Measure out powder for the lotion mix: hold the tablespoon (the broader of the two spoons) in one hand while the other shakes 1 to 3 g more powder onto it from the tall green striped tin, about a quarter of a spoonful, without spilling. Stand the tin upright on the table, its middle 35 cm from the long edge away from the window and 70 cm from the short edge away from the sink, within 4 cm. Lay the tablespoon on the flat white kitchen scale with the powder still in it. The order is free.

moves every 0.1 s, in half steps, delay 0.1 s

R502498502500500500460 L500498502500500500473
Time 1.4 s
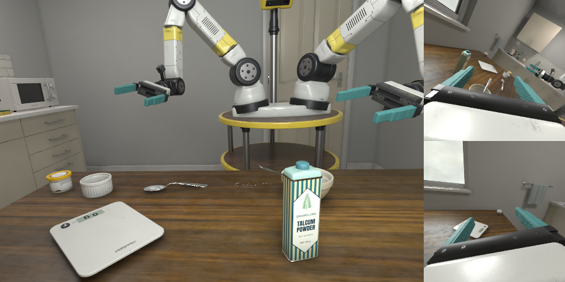C514 R432509454462507408412466534110e473419533 L584520401403509476474466591110e650437460

R504502498500498496460 L496502494498500498500
R510508490502498490460 L488510482496502496500
R516516480506496484500 L480516472496502494500
R522524472508494476500 L474518464494502492500
R528530468510492472460 L474520460494502490500
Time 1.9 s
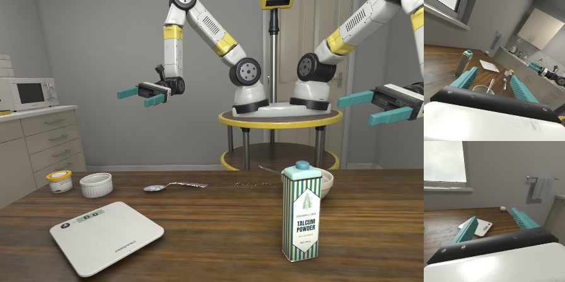C514 R435512451465513407408474531081e473418532 L581523396403512477474470592083e648439458

R532532466512492470475 L474520460494502490500
R534532468512494468500 L474520462492502492500
R534532468514494468500 L474520462492502492500
R534532470516496468500 L474522460494502490500
R538532472516498468500 L472520460494502490500
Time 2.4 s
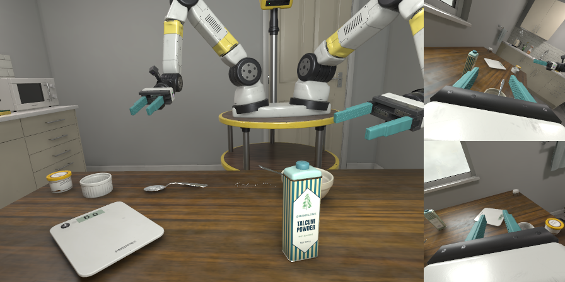C514 R443521441478532408403500524046e476417528 L573529384404519479475478594083e643445452

R536534476518500468500 L474520462494502490500
R536536478520500470500 L474520460492502490500
R538536482520502472500 L474520460492502492500
R538534484520504472500 L474520460494502492500
R536534486522504472500 L476520460494502490500
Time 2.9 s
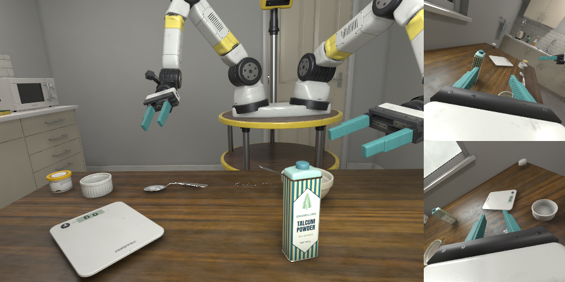C514 R453532434490553416407525527046e478416524 L565535372405526480476486596083e636451446

R536536488524506474500 L474520462494502490500
R536536490524510476500 L474520462494502492500
R534536492526512478500 L474520460492502492500
R532536494526512480500 L474520460492502490500
R530534496526514482500 L472520462492502490500
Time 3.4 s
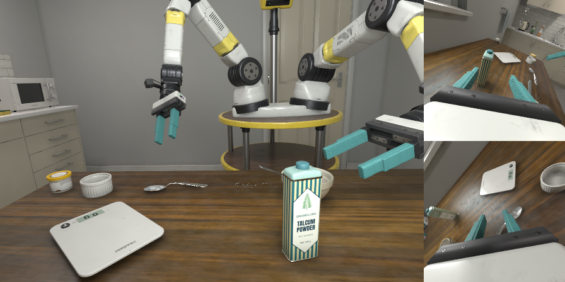C514 R463542430498572430418538542046e479416520 L557541361407533482479494598083e628460440

R528534500528518484500 L476518466494502492500
R526532500528520488500 L482514472496502494500
R526532502526520490500 L490508482496500496500
R522532504526522492500
R518528504526524496500
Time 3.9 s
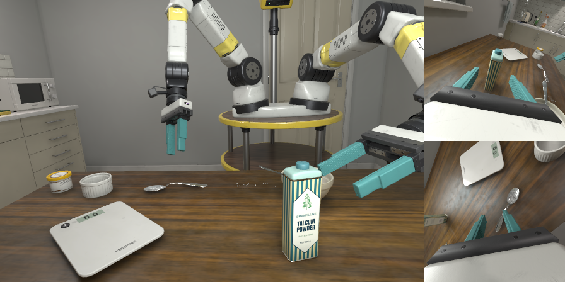C514 R470552429498587451433535565046e480418512 L552545353409538482480500598083e621468437

R516526504524526498500
R514522504522526502500 L502498502
R512520504522528506500
R508518502520530508500
R506514502516530510500e577508429
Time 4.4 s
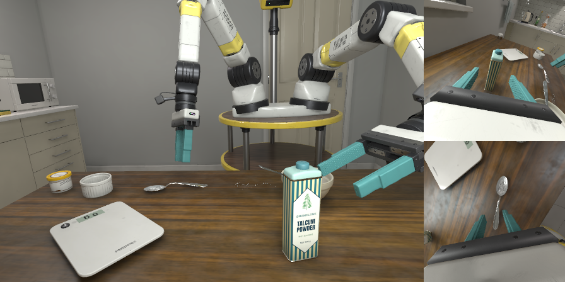C514 R474559430488596473453518586046e493418494 L552545353409537481480500598083e621468437

R504510502514530514500e583510431
R504506500512530516500e583514437
R502502498510528518500e577518445
R502500498508526518500e571518453
R502498498504520514500e558518463
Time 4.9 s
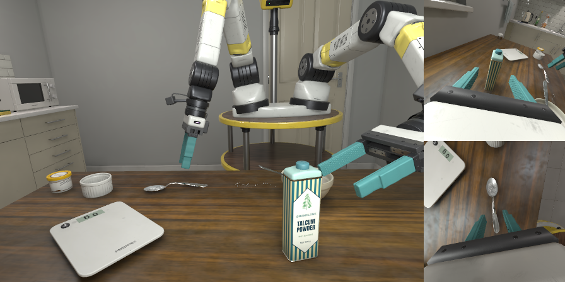C514 R475562429471595491478503598046e514421478 L552545353409537481480500598083e621468437

R502498500502514510500
R500498502502508506500
hold
hold
R500500502
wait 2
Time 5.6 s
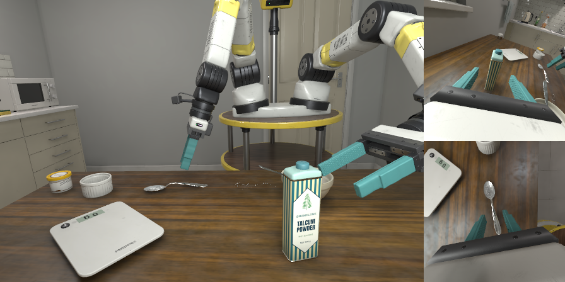C514 R475562429464593495487500599046e523423473 L552545353409537481480500598083e621468437

L500498504
R502498504
hold
R500498502
hold
R498502502 L498498502
R494518500 L484506498
R490536498 L466516494500502500500
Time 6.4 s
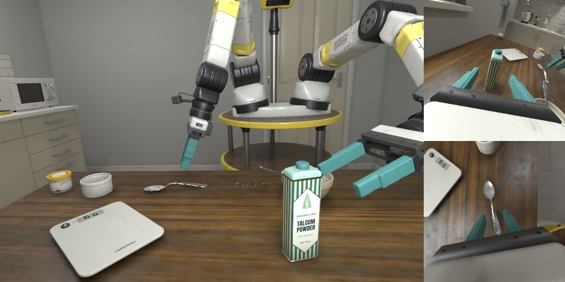C514 R475562429464593495487500599046e523423473 L552545353409537481480500598083e621468437

R486552498 L446526491500504500500
R484558500 L434530489
R490550500 L432528491
R496534500 L438522491500500500500
R500514502 L452516493
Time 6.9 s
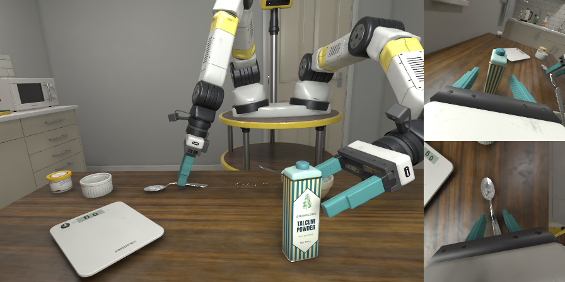C514 R471575428464593496487500599046e522434464 L537553350409538484482500598083e612479435

R500502502 L466510496
L484502500
hold
hold
R502498502500500500460 L502498502500500500460
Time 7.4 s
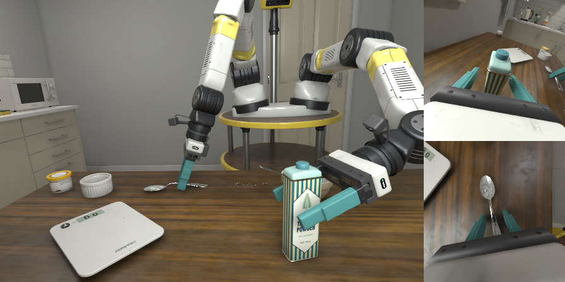C514 R471577428464593495487500599046e523436463 L529555349409538484482500598083e607484434

R502498502500500500460 L502498502500500500460
R500498502500500500460 L500498504500500500460
hold
R500498502500500500460 L500498502500500500460
R502498502500500500479 L502498502500500500460
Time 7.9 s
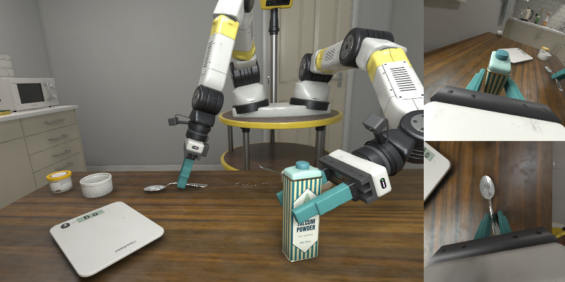C514 R471577428464593496487500599013e522435463 L529555349409538484482500598043e607484434

L502498504500500500460
L502498502498500500460
L500498502498500500490
L500498504500500500490
L500498504500500500490
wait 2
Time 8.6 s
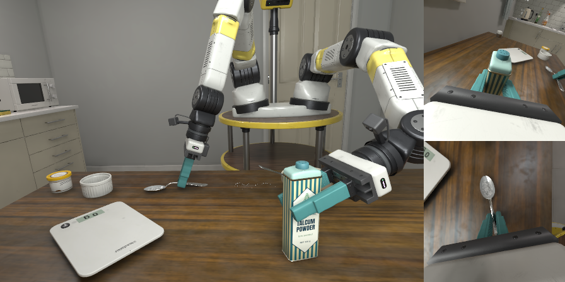C514 R471577428464593496487500599012e522435463 L529555349409538484482500598037e607484434

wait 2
R502482500498494502500 L498480504496500500500
R506462498498486502500 L496460508490502500500e494470504
R514446496500476500500 L490440514482506496500
R518440496502470500500 L484432518476508494500
R522448494500466500500 L478438522470508494500
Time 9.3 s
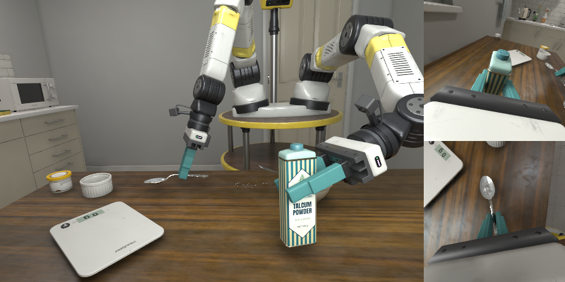C514 R473569427465593490474500596012e523429468 L527546350409537482485511598037e606476435

R526460492500464500500 L474454528468508494500
R526468492500464500500 L470462530468510494500
R528470492500464500500 L470466530468510492500
R530468492500464500500 L470466530468510492500
R528468492500464500500 L470464530468510494500
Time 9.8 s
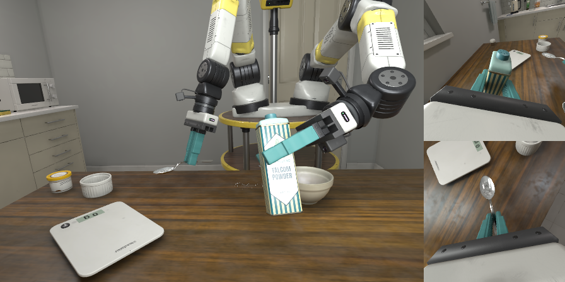C514 R480558425470593479442500582012e522419478 L519535357410537478495541591037e607460440

R528470492500464498500 L470464530468508494500
R530470494500464498500 L470466530468508494500
R530468494498464500500 L470468530468510492500
R530468492498464500500 L470472530468510492500
R530468492500464500500 L470480532468510494500
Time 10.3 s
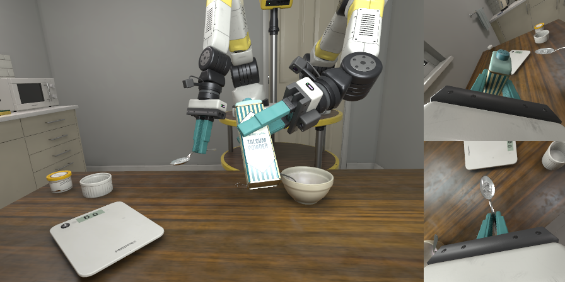C514 R488550422479593470417500556012e516413489 L510526365410536475506567574037e607449444

R530470494500464500500 L470488532466508494500e494490506
R532470494500464498500 L470498530466508494500
R530468494500464498500 L468506532468510494500
R530468494500464500500 L472514530470508494500
R530470494500464500500 L476514526474508494500
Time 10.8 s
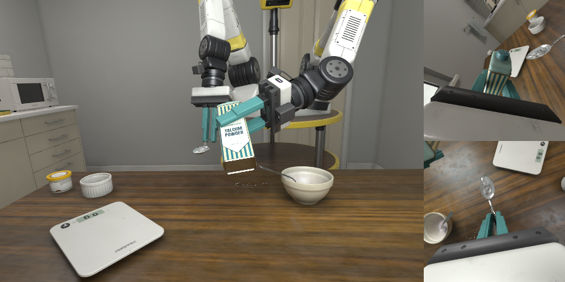C514 R496541420491593465403500525012e504410500 L502525373410532472516586548037e606446446

R530472496500466498500 L482510520480506496500
R526474496500468498500 L488506514486504498500
R520480496500476500500 L496502508
R514486498500486500500 L500498504498500500500
R508492502500492500500
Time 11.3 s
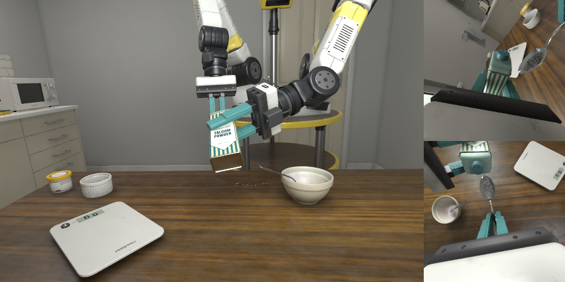C514 R503535418501593464400500497012e496410507 L498528377409531471519591536037e605448445

hold
hold
hold
L502498502498500500500
hold
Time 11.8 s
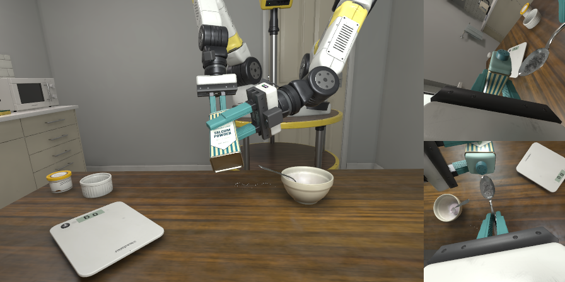C514 R503534418502593464400500495012e496410507 L498528377409531471519591536037e605448445

L502498502
L502498502494502500500
L502502500478506500500
L502500498462510500500
L496486498446512503500
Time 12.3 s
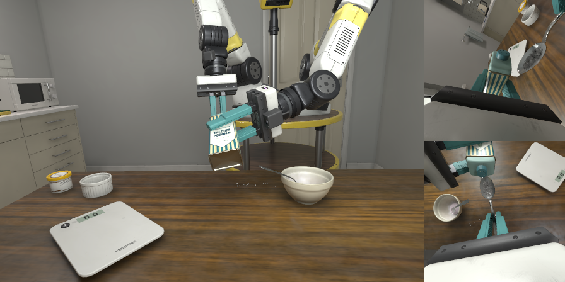C514 R503534418502593464400500495012e496410507 L498528377409527470521595524037e605449445

L492474502434512503500
L492466506428510501500
L494462512426508501500
L498462522424506501500
L500462530422504501500
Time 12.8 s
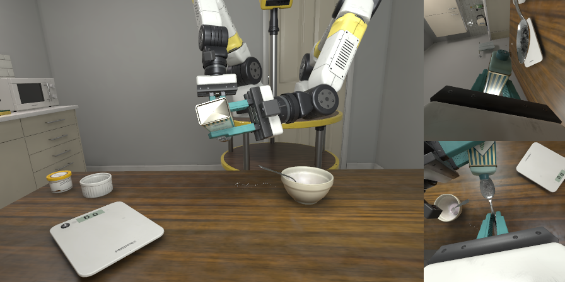C514 R503534418502593464400500495012e496410507 L496521378405506469519589459037e604453443

L502460534424500503500
L504460536430496503500
L506458534440494503500
R502498502498500500500 L504444528456494501500
L502412516478496500500
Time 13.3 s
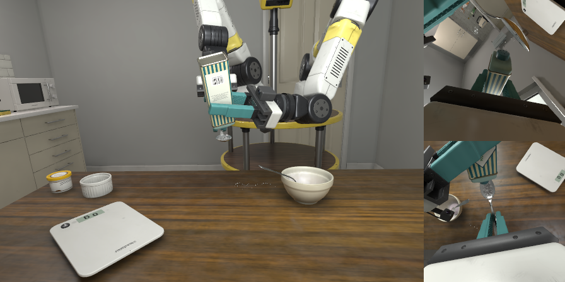C514 R503534418502593464400500495012e496410507 L496510387406485469521547414037e602452443

L500436506
L500562502
L502606500
L504474500
L502402504
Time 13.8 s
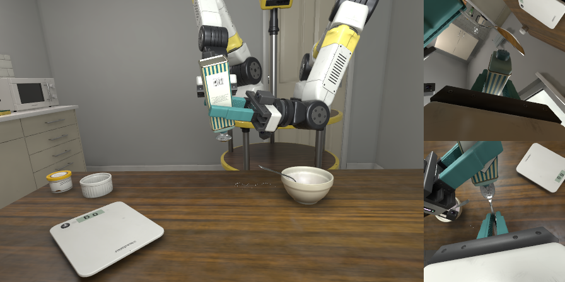C514 R503534418502593463400500495012e496410507 L496512387407482469521542412037e601454442

L500524508
L502598502
L502478498
R502498502 L502404502
L502524508
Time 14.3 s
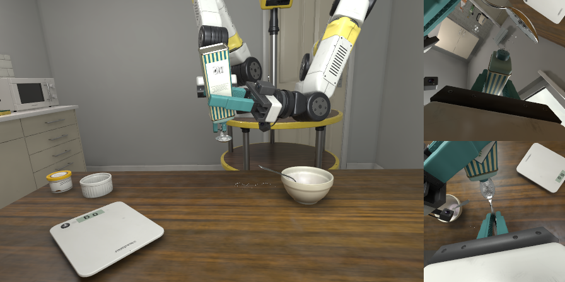C514 R503534418502593463400500495012e496410507 L496503387407481469521541411037e602450444

L502596502
L502476498
L502404502
L500526508
L502598502
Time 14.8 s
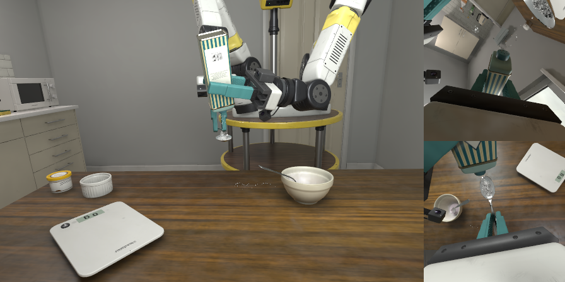C514 R503534418502593463400500495012e496410507 L496501388406483469521541411037e603445447

L502476498
L502404502
L502526508
L502598502
L502476498
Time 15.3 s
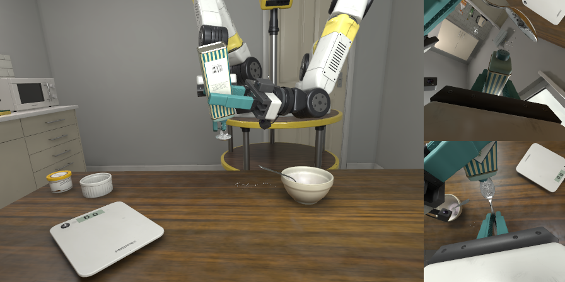C514 R503534418502593463400500495012e496410508 L496511388406483469521542412037e602449445

L502404504
L502526508
L502598502
L502476498
L502404502
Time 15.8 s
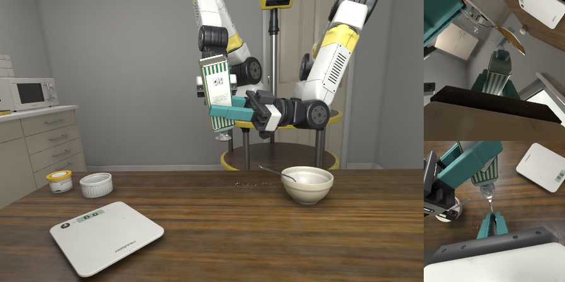C514 R503534418502593463400500495012e496410507 L496512387407482469521542412037e601454443

L502526508
L502598502
L502476498
L502404504
L500526508
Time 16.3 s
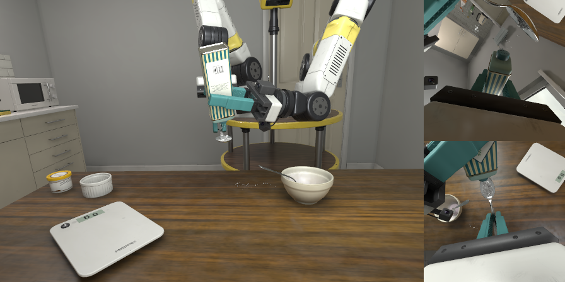C514 R503534418502593463400500495012e496410507 L496502387407482469521541411037e602450444

L502598502
L502478498
L502404502
L502524508
L502598502
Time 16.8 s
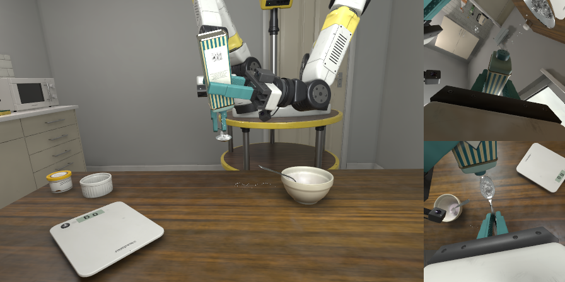C514 R503534418502593463400500495012e496410507 L496501388406483469521541411037e602445447

L502478498
L502404504
L502524508
L502598502
L502478498
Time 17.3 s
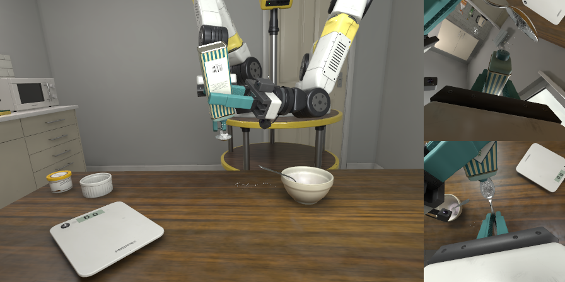C514 R503534418502593463400500495012e496410508 L496511388406483469521542412037e601449445

L502404502
L500524508
L500598502
L502478498
L504404504
